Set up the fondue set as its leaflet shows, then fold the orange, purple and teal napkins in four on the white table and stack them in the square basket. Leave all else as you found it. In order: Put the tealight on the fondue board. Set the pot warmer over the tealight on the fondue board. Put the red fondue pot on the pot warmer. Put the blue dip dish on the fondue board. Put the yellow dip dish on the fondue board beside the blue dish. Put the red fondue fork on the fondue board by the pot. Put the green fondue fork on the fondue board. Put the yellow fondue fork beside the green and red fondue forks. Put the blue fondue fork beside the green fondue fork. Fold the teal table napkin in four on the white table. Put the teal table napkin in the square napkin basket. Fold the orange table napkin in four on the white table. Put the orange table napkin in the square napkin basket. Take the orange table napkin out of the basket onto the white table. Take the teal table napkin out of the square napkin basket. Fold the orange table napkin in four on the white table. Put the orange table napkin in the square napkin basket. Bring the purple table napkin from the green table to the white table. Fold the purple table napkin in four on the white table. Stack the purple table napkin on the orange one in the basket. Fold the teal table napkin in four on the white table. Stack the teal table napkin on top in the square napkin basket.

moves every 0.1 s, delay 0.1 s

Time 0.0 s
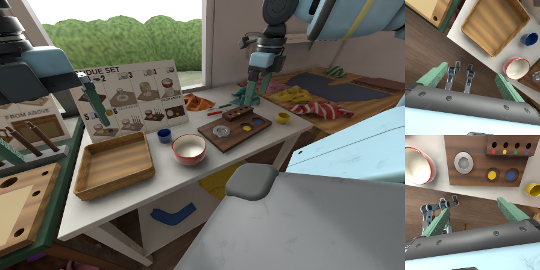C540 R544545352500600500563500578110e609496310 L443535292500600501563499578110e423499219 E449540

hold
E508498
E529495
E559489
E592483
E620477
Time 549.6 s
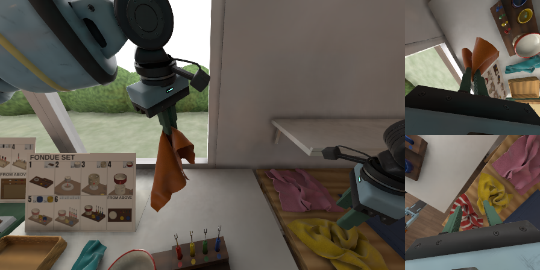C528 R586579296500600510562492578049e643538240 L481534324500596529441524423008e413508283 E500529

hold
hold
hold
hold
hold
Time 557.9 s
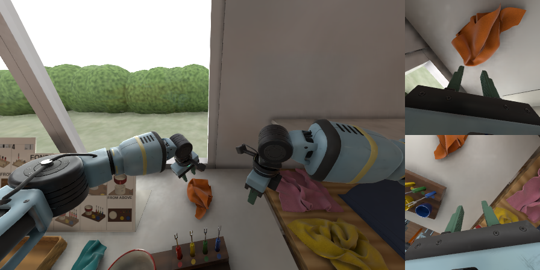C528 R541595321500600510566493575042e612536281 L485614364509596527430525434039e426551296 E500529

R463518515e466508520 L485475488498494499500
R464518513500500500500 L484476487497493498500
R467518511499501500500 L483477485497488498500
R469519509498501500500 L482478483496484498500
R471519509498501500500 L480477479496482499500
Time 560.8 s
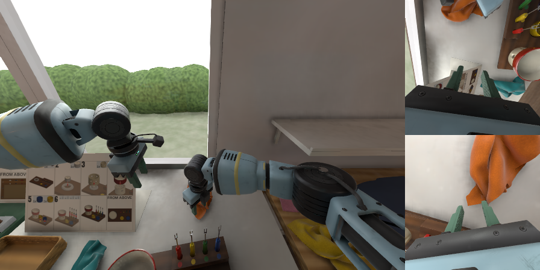C528 R497630332501600500570499571042e563557297 L452579326503599515498515401042e386533277 E500529

R499516498501501500500
R499516499501501499500
R500516500e495505499
R500515500
R500511500
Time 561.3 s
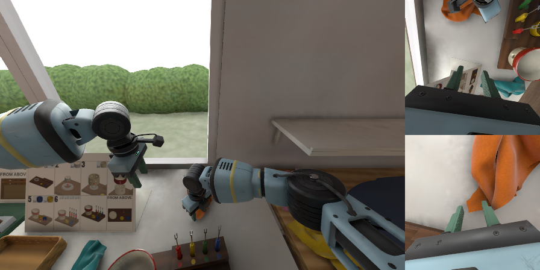C528 R496638331502600502571497570042e561561296 L452579326503599515498515401042e386532277 E500529

R500508500
R500504500
hold
R500503500 L500501500
hold
R500503500500500500493
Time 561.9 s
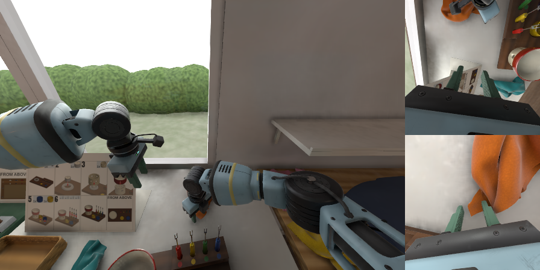C528 R496641331502600502571497570042e561563296 L452579326503599515498515401042e386533277 E500529

hold
hold
hold
R500503500500500500492
hold
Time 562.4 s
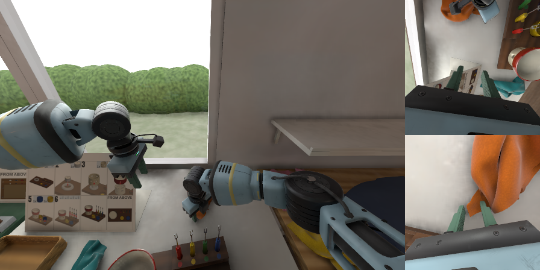C528 R496641331502600502571497570028e561563296 L452579326503599515498515401042e386533277 E500529

hold
R500503499499500500492
hold
hold
hold
R500503499499500500493
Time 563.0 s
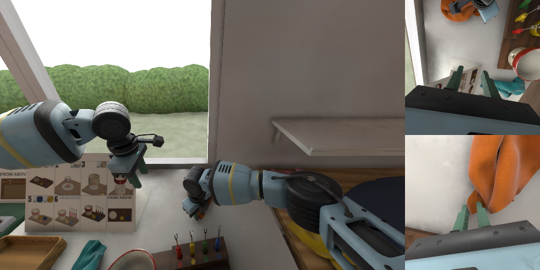C528 R496641331502600503571497570019e560563296 L452579326503599515498515401042e386533277 E500529

hold
hold
hold
R500503499500500500493
R500503499500500500493
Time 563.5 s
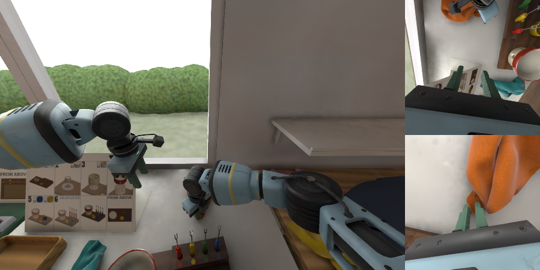C528 R496640331502600502571497570008e560563296 L452579326503599515498515401042e386533277 E500529

R501504499499500500500
hold
hold
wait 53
R502496501500498500500
R502486503501495500500
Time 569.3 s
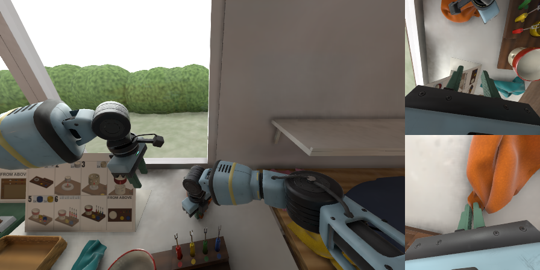C528 R496640331502600502571497570006e560563296 L452579326503599515498515401042e386533277 E500529

R503475506502493500500
R503467507503492501495
R503464507503491501500e509477503
R504466508502491500500
R504466509502491499500
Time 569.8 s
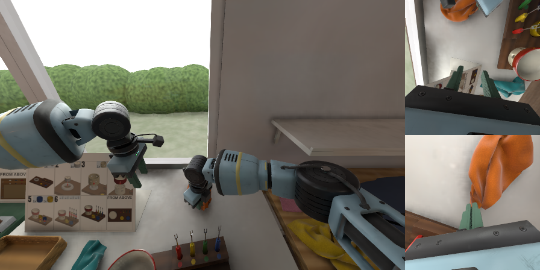C528 R497627334500600507562494578002e565555297 L452579326503599515498515401042e386533277 E500529

R504466510503491499500
R504466511503491499500
R505466512503491499500
R505467513503491499500e503480499
R506468513503491499500e502480499
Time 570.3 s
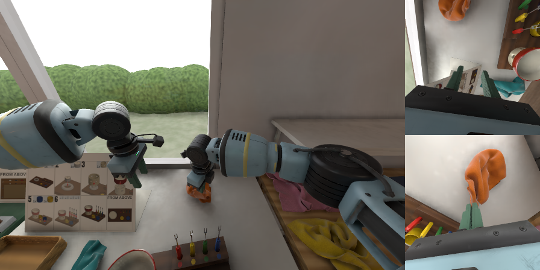C528 R500608340500599512548489587002e567545297 L452579326503599515498515401042e386533277 E500529

R506468513503491498500e502482498
R506468513503491498500e501484498
R506467513503491499500e502484498
R506467513503492499500e500483498
R506467512503492498500
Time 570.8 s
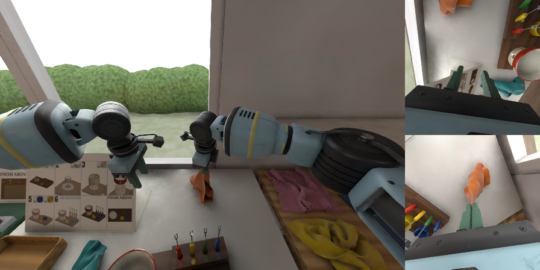C528 R503591347500598518532483593002e569535296 L452579326503599515498515401042e386533277 E500529

R506466512503492498500
R506466511503493498500
R506467511503493498500
R506466511503493498500
R506467511502493498500
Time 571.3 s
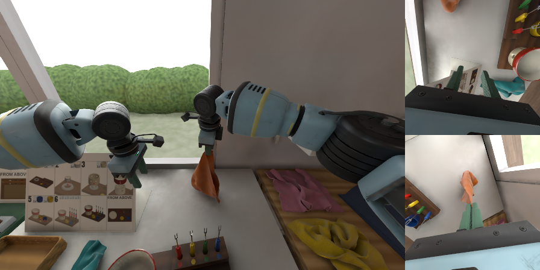C528 R506573353500597523518477596002e568527295 L452579326503599515498515401042e386533277 E500529

R507467511502494498500
R507466511503493499500e495483495
R507466511503493498500e493481493
R507468510503494498500
R504475508502495499500
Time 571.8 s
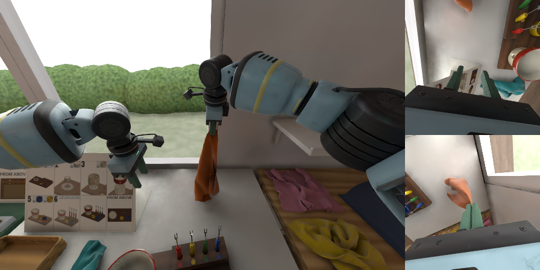C528 R510554359500596527505473596002e564518292 L452579326503599515498515401042e386532277 E500529

R503485506501497499500
R502492503
R501497501501499500500
R500500500
R500500500500500500500
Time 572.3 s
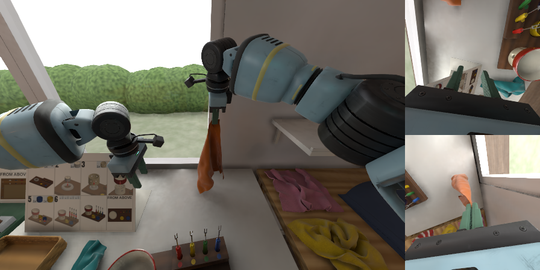C528 R511546362500596530500470596002e562516291 L452579326503599515498515401042e386533277 E500529

hold
hold
hold
hold
hold
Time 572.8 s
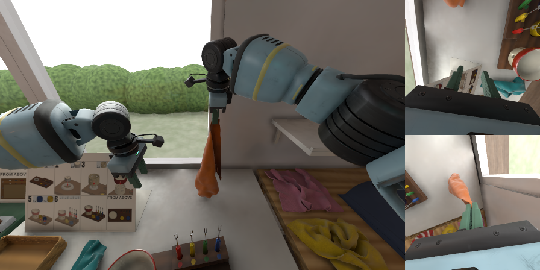C528 R511547362500596530500470596002e562516291 L452579326503599515498515401042e386533277 E500529

hold
hold
hold
hold
hold
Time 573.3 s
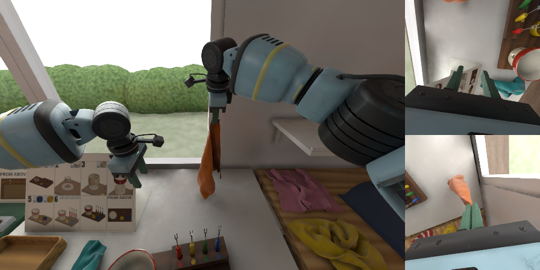C528 R511547362500596530500470596002e562516291 L452579326503599515498515401042e386533277 E500529

hold
hold
hold
hold
hold
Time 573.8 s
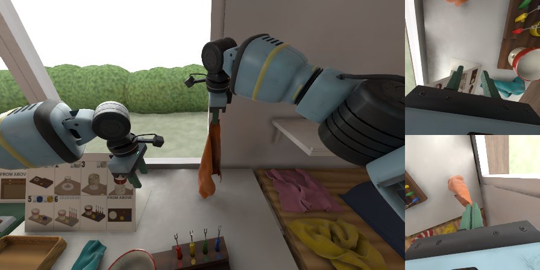C528 R511547362500596530500470596002e562516291 L452579326503599515498515401042e386533277 E500529

hold
hold
hold
hold
hold
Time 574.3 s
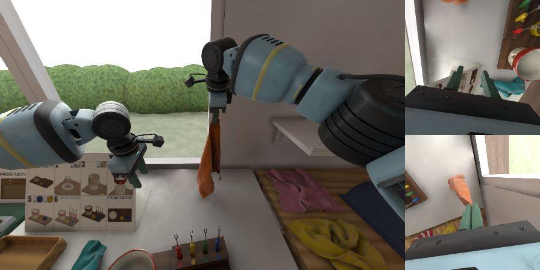C528 R511547362500596530500470596002e562516291 L452579326503599515498515401042e386533277 E500529

hold
hold
hold
hold
hold
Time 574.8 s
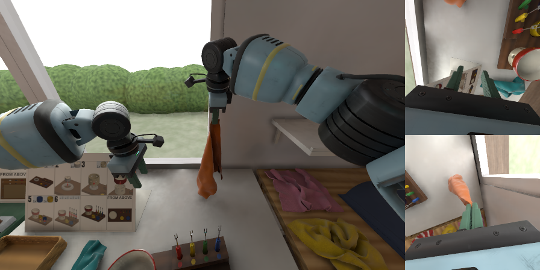C528 R511547362500596530500470596002e562516291 L452579326503599515498515401042e386533277 E500529

hold
hold
hold
hold
hold
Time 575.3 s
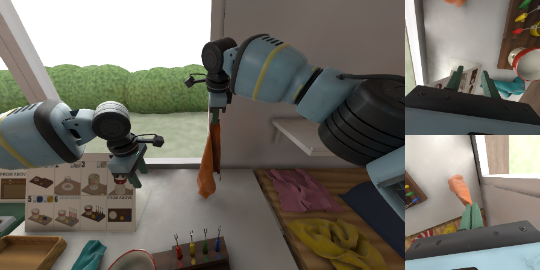C528 R511547362500596530500470596002e562516291 L452579326503599515498515401042e386533277 E500529

hold
hold
hold
hold
hold
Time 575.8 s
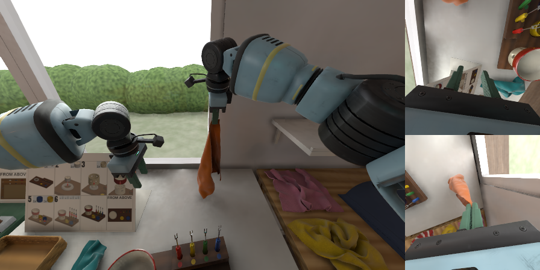C528 R511547362500596530500470596002e562516291 L452579326503599515498515401042e386533277 E500529

hold
hold
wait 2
R508499497500503501500 L498500499
R517497494499506502500 L496500498
R527495491499509503500 L494499497
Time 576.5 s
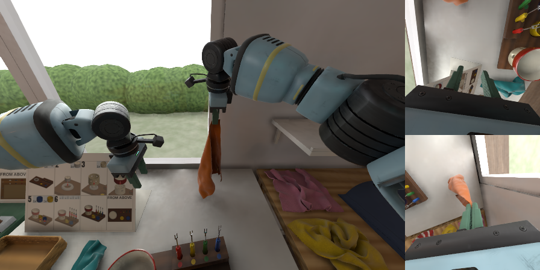C528 R513546361500596530501470596002e563515291 L451579326503599515498515401042e386533277 E500529

R531496488498511503500 L491499496
R534497488498512504500 L489499495
R534498488498513504500e535498493 L487499494
R534499489498513504500e532499493 L486499494
R534499489498514503500e531501491 L485499493
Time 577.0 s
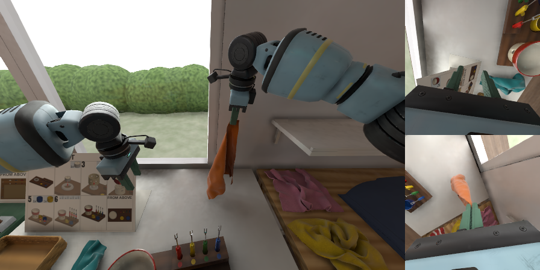C528 R529545356500596527523473594002e581515289 L446579324503599515498515401042e381533273 E500529

R534501490497514504500e529501491 L484499492
R534503490497514504500 L482498492
R532508491498513503500 L481498491
R530516492498512502500 L481500490
R527521494497511502500 L480499491
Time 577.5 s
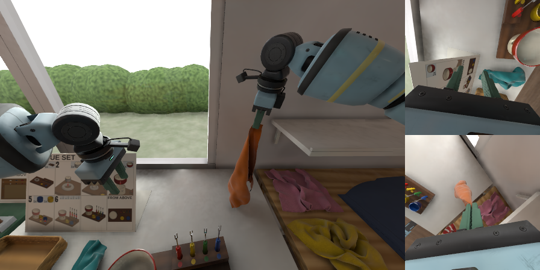C528 R547546351500597524547479586002e597517284 L437578320503599515498515401042e374534266 E500529

R522526495497511503500 L480499491
R509530496497509502500 L481499491e488499483
R497532497498505501500e504511502 L483499492
R488531498498502500500 L485499494
R483530497 L488499495
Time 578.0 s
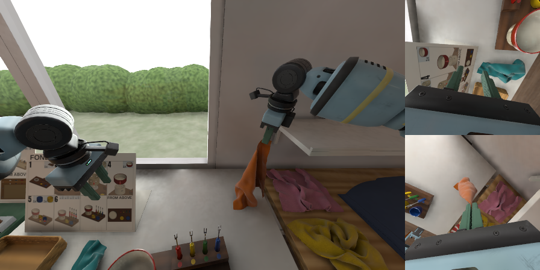C528 R555560348500598519562485577002e606524282 L427578315503599515498515401042e368535257 E500529

R479530496498500500500 L491500495
R478528496 L492499496
R477526496499500500500 L493499497
R477526495499500500500 L493500497
R476527496499500501500e488509508 L494500497
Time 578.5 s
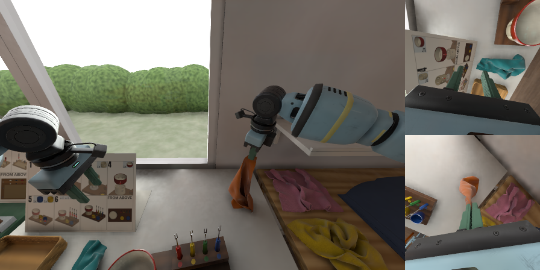C528 R544576346500599516562487577002e602530286 L422577312503599515498515401042e365536252 E500529

R476527497499500501500e487509508 L494500497
R476526497498500500500e485509508 L495499498
R476525497 L495499498
R475525497499500500500 L495499498
R475526497499500500500 L496500498
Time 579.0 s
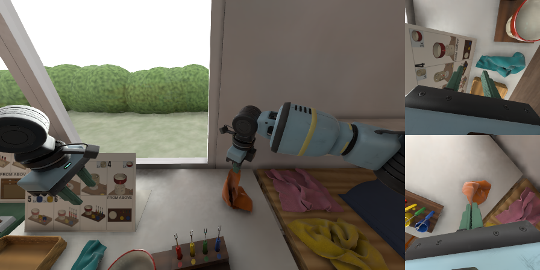C528 R532588344500599514562489578002e594535291 L419577311503599515498515401042e364537249 E500529

R475524498499500500500 L497500499
R474523498499500500500 L497500499
R473524498499500501500 L497500498
R473523498499500501500 L497500498
R474523498498501500500e475510505 L497500499
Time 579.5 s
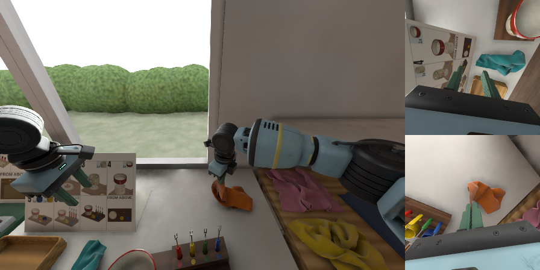C528 R517603342500599512562491578002e583542295 L417577310503599515498515401042e363537248 E500529

R474523498e474509504 L498500499
R473524498499501500500 L498500499
R474523499499502501500 L498500499
R473524498499503501500 L498500499
R473523498499503500500 L498499499
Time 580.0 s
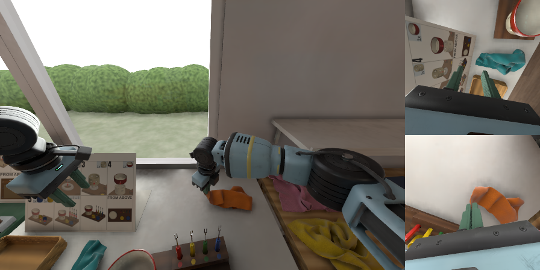C528 R503616341500600509563493577002e568549297 L416577309503599515498515401042e362538247 E500529

R473522498499503500500 L498500499
R473522499499503500500 L498500499
R472522499499503501500 L498500499
R473521498499503501500
R480517499 L499500500
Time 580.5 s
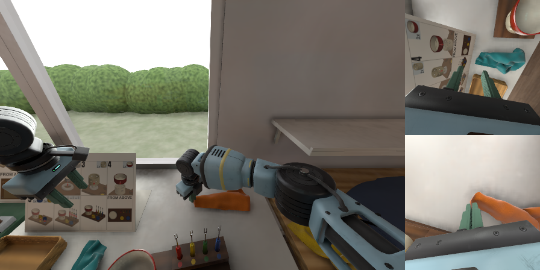C528 R488628340500600506568496574002e551558295 L415577309503599515498515401042e362538246 E500529

R487511499500501500500
R494505500
R498501500
hold
hold
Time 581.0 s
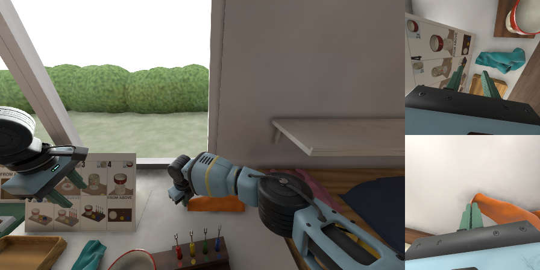C528 R482633340500600505569496572002e543562293 L414577309503599515498515401042e362538245 E500529

hold
R500500500
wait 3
R497505500499503500500
R493508499499506500510
R491508499499507500500
R491505500499506500526
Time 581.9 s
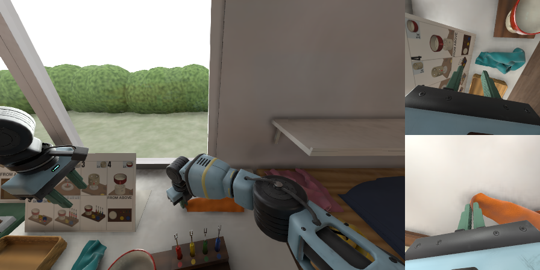C528 R480636339500600504573497568012e541563292 L414577309503599515498515401042e362538245 E500529

R494500500499504500500
R497493500500501500512
R501486500e505488504
R503482500500500500503
R505479500
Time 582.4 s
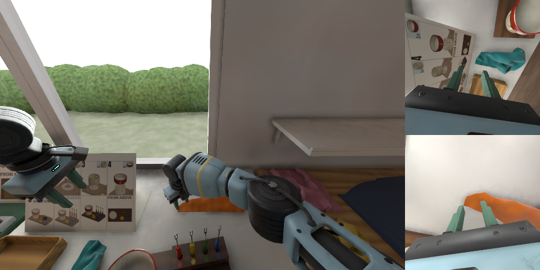C528 R478633339500600503576497565041e537562291 L414577309503599515498515401042e362538246 E500529

R506480500
R505484500
R503490500
R501495500
hold
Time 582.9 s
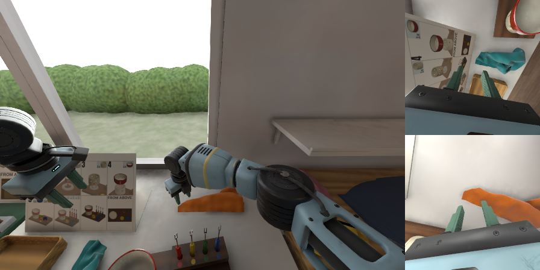C528 R480624340500600503576498565041e542557294 L414577309503599515498515401042e361538246 E500529

hold
R510498500500497500500 L506500502
R520496499500492500500 L513501505
R531494500500488500500 L521502509499499499500
R535493500500485500500e539491507 L526503511
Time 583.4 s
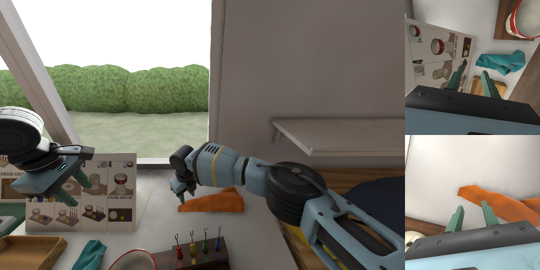C528 R486623339500600503571498571041e548556295 L418577310503599515498515401042e363538248 E500529

R538493500500484499500e541489504 L529505511499499499500
R538494499500483499500 L530506511
R536495499501483499500 L530507512499499499500
R535496499500483499500 L531509512e519497526
R533498500500484499500 L532510513e520496525
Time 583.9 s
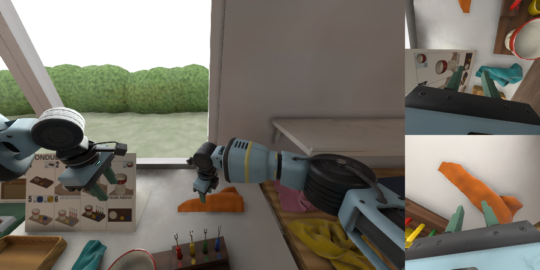C528 R506620339500600505546495589041e569552297 L434580317505599512500512401042e370536261 E500529

R531500500499486499500 L532510513500499500500e522497525
R529500499499488499500 L533512513
R527502499499490500500 L533514512
R526502499499490500500 L533516512
R524502499499490499500 L533517512
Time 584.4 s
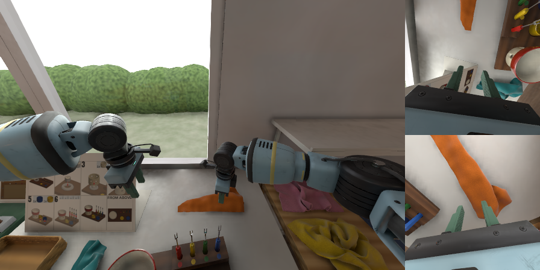C528 R520620339500600504525496597041e584551295 L449586323504599512501512401042e383535275 E500529

R522503499499491499500e516497495 L532519512
R521503500499491500500 L530520512
R519502500499490500500 L529522511500500499500e524508516
R517504499499490500500 L527525510e525508515
R514504499499493499500 L523528510499500500500
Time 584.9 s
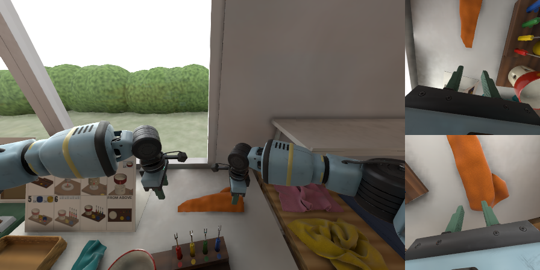C528 R533621339500600503505497600041e593550292 L468598330505599512501512401042e397539286 E500529

R512504499500496499500 L520530510498500501500
R510505499500498500500 L516533510497500502500
R509506500 L514534510497500502500
R506506500 L511535510497501502500
R504506500 L507534510497501502500
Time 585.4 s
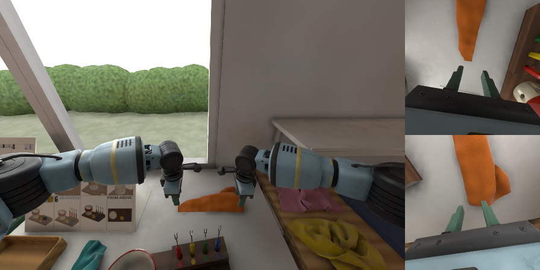C528 R539624338500600502499498600041e598552290 L477615335502600506501506400042e410548292 E500529

R503504500 L504527507497500501500
R502503500 L502518504e510507503
L501508502
L501502501
L500500500500500501500
